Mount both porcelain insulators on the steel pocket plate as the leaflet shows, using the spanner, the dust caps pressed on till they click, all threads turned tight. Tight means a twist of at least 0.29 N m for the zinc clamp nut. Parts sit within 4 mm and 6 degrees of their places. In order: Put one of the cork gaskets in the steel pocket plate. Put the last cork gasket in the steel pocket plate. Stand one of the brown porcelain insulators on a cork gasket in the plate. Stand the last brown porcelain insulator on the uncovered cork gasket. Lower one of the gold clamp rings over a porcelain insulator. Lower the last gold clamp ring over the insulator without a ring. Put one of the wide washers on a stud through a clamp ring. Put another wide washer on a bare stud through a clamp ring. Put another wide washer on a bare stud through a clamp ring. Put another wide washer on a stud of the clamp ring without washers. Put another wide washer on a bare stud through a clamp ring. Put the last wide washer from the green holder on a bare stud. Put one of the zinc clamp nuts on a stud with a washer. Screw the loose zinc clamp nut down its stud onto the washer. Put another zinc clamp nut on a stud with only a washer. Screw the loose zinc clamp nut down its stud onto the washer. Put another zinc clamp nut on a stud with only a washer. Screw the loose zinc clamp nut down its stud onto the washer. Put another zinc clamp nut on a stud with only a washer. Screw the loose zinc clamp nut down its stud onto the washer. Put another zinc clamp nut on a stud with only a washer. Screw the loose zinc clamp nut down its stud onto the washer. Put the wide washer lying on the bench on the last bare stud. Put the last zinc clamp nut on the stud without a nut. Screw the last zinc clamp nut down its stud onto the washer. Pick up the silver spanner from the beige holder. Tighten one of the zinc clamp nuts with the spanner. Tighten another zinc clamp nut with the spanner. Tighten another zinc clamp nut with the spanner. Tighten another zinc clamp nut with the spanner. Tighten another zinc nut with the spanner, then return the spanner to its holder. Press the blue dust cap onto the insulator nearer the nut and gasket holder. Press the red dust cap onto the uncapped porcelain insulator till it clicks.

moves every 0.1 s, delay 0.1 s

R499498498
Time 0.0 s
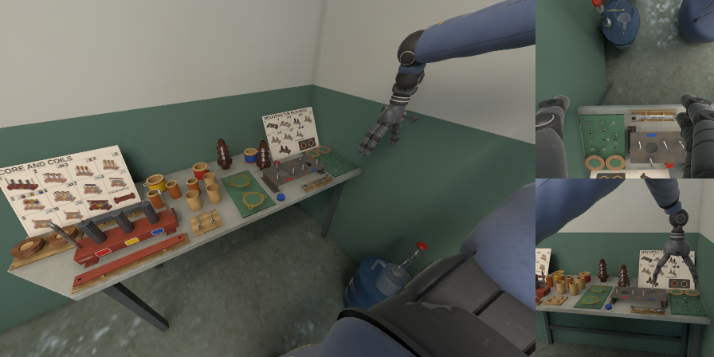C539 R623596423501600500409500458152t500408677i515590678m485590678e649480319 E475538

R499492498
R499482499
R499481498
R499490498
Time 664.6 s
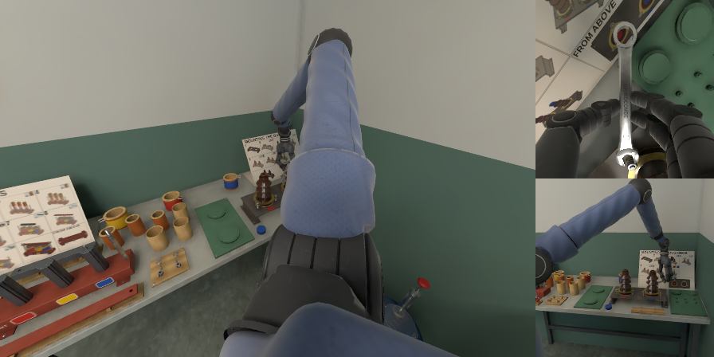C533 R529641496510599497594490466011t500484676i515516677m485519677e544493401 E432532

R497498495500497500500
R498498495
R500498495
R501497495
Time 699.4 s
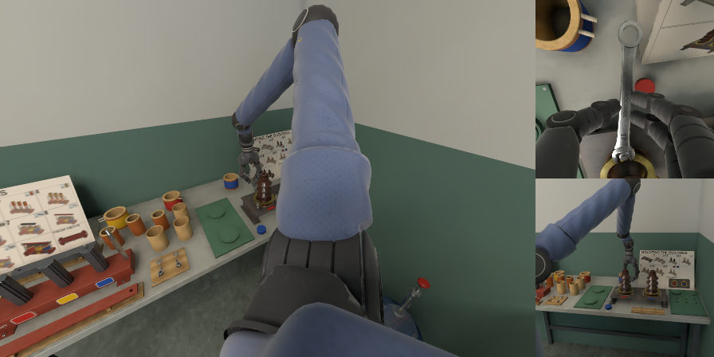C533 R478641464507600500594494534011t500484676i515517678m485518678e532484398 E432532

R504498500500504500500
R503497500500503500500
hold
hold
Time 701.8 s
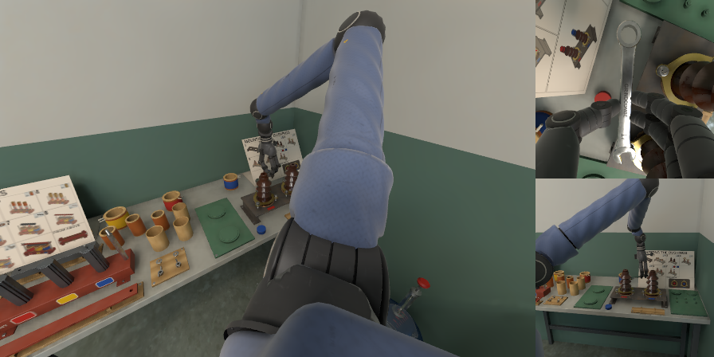C533 R503634467510600502575494434011t500484676i515517678m485518678e560489394 E432532

R505511497501500498500
hold
hold
R500498499
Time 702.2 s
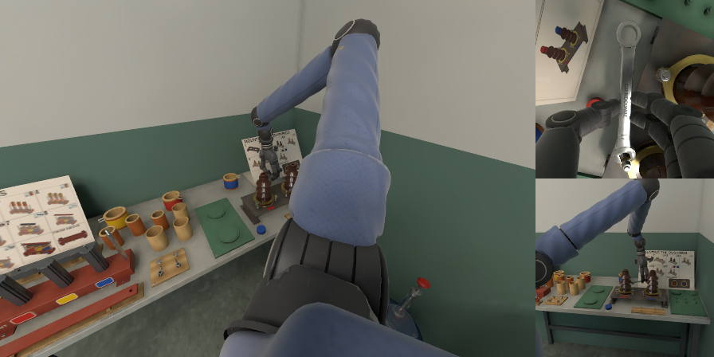C533 R504637467511599503575493434011t500484676i515517678m485518678e559490395 E432532

hold
hold
R500497498
R499497496500501500500
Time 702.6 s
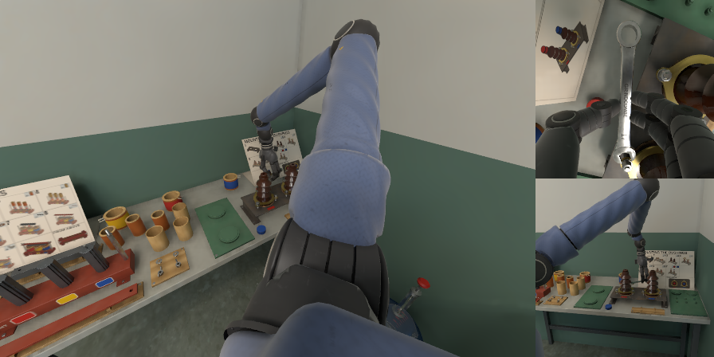C533 R504637467511599503575493434011t500484676i515517678m485518678e559490395 E432532

R498498494
R497499494499501501500
R498498495
R499498496500500500500
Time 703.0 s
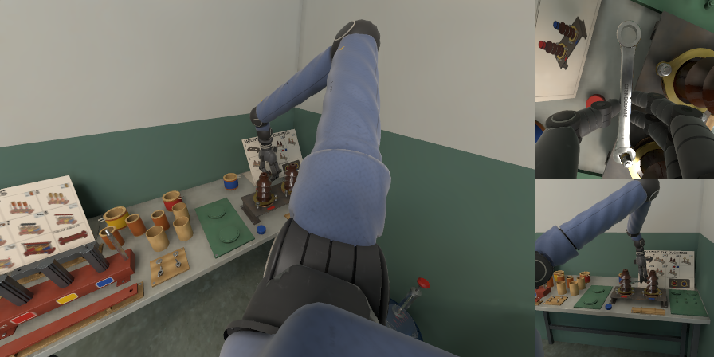C533 R503637465511599502574493433011t500484676i515517678m485518678e559491395 E432532

R499498495
R499498495
R499498494
R498499494
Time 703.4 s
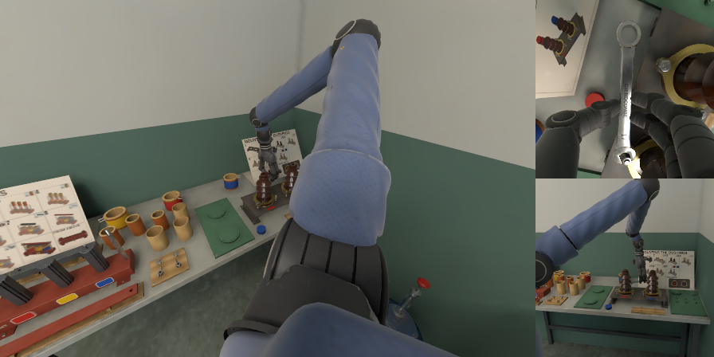C533 R502637463511599502574493433011t500484676i515517678m485518678e559490395 E432532

R498499494
R499499494
R499498495
hold
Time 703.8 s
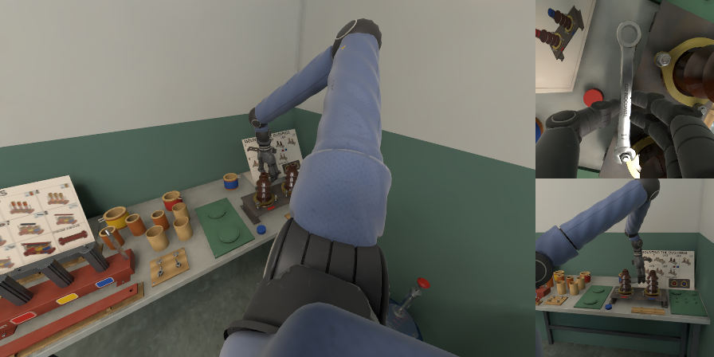C533 R502638462511599502574493433011t500484676i515517678m485518678e560490395 E432532

hold
hold
R501498499500501500500
R503498497500503500500
R504498496500505500500
